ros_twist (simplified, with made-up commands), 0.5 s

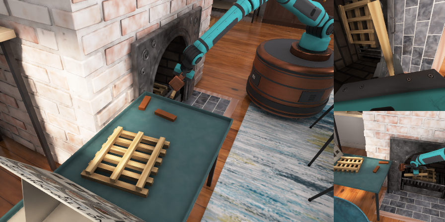R -416 -916 394, -36 0 -93, 86 40 -33, 19. Base. Camera 292 -1890 1100, -50 62 -60, 76 65 3

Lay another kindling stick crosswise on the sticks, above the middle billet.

twist: {linear: {x: -0.217, y: 0.057, z: -0.106}, angular: {x: -0.08, y: 0.19, z: -0.03}}
gripper: {position: 0.010}
cmd_vel: {linear: {x: 0.000, y: 0.000}, angular: {z: 0.000}}
